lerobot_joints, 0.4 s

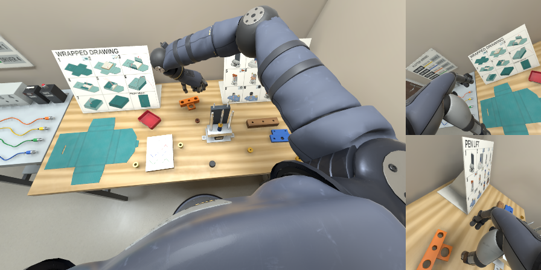R joints 96 10 -123 67 -95 95 -23, 614 -173 152, 13 -4 -99, -16 -99 2, 55, tips 15 12 125, 23 82 126, 6 82 125, -10 40 66, -22 39 59. L joints 92 66 -53 107 78 -98 36, 509 342 458, 0 0 -100, -100 0 0, 96, tips 15 12 123, 23 -106 124, 6 -106 125, -10 -40 66, -21 -39 59. Torso joints 748. Base. Head -21 61. Camera 112 -23 642, 46 -18 -87, -36 -93 0
{"right_j1.pos": 95.9, "right_j2.pos": 10.0, "right_j3.pos": -122.7, "right_j4.pos": 67.0, "right_j5.pos": -94.7, "right_j6.pos": 94.9, "right_j7.pos": -23.0, "right_grip.pos": 57, "right_thumb_x.pos": 14.6, "right_thumb_y.pos": 11.6, "right_thumb_z.pos": 124.8, "right_index_x.pos": 23.4, "right_index_y.pos": 81.6, "right_index_z.pos": 125.8, "right_middle_x.pos": 6.5, "right_middle_y.pos": 81.8, "right_middle_z.pos": 125.0, "right_ring_x.pos": -9.8, "right_ring_y.pos": 40.0, "right_ring_z.pos": 66.1, "right_little_x.pos": -21.6, "right_little_y.pos": 39.2, "right_little_z.pos": 59.2, "left_j1.pos": 91.9, "left_j2.pos": 66.1, "left_j3.pos": -53.1, "left_j4.pos": 107.1, "left_j5.pos": 78.2, "left_j6.pos": -97.8, "left_j7.pos": 35.7, "left_grip.pos": 100, "left_thumb_x.pos": 15.1, "left_thumb_y.pos": 12.3, "left_thumb_z.pos": 123.0, "left_index_x.pos": 23.2, "left_index_y.pos": -105.5, "left_index_z.pos": 124.3, "left_middle_x.pos": 5.9, "left_middle_y.pos": -106.2, "left_middle_z.pos": 125.3, "left_ring_x.pos": -10.0, "left_ring_y.pos": -40.2, "left_ring_z.pos": 66.1, "left_little_x.pos": -21.4, "left_little_y.pos": -39.1, "left_little_z.pos": 59.4, "t1.pos": 748.5, "forward.pos": 0.0, "left.pos": 0.0, "turn_left.pos": 0.0, "pan.pos": -21.3, "tilt.pos": 60.6}

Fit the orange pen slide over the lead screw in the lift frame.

{"right_j1.pos": 82.9, "right_j2.pos": 4.8, "right_j3.pos": -121.0, "right_j4.pos": 53.5, "right_j5.pos": -107.0, "right_j6.pos": 87.5, "right_j7.pos": -28.7, "right_grip.pos": 58, "right_thumb_x.pos": 14.9, "right_thumb_y.pos": 11.2, "right_thumb_z.pos": 123.9, "right_index_x.pos": 22.9, "right_index_y.pos": 81.6, "right_index_z.pos": 125.5, "right_middle_x.pos": 6.5, "right_middle_y.pos": 81.9, "right_middle_z.pos": 125.0, "right_ring_x.pos": -9.9, "right_ring_y.pos": 40.1, "right_ring_z.pos": 65.5, "right_little_x.pos": -21.4, "right_little_y.pos": 39.2, "right_little_z.pos": 59.5, "left_j1.pos": 92.1, "left_j2.pos": 66.0, "left_j3.pos": -53.0, "left_j4.pos": 107.0, "left_j5.pos": 78.3, "left_j6.pos": -98.1, "left_j7.pos": 35.7, "left_grip.pos": 100, "left_thumb_x.pos": 15.1, "left_thumb_y.pos": 12.0, "left_thumb_z.pos": 123.1, "left_index_x.pos": 22.6, "left_index_y.pos": -105.7, "left_index_z.pos": 124.2, "left_middle_x.pos": 5.5, "left_middle_y.pos": -106.2, "left_middle_z.pos": 125.3, "left_ring_x.pos": -10.1, "left_ring_y.pos": -39.9, "left_ring_z.pos": 66.5, "left_little_x.pos": -20.9, "left_little_y.pos": -39.1, "left_little_z.pos": 60.1, "t1.pos": 746.9, "forward.pos": 0.0, "left.pos": 0.0, "turn_left.pos": 0.0, "pan.pos": -21.2, "tilt.pos": 60.6}
